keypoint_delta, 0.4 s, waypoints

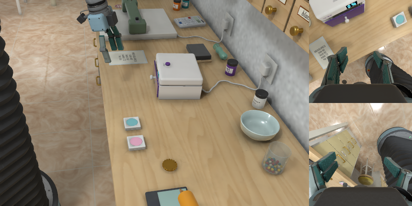R -359 572 323, 25 96 13, -90 19 39, 120. L -114 526 923, 25 97 -3, -29 5 -96, 72. Camera 673, 4 63 78, 100 -6 0

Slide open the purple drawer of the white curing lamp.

R500500500 L534555509582475533531481488
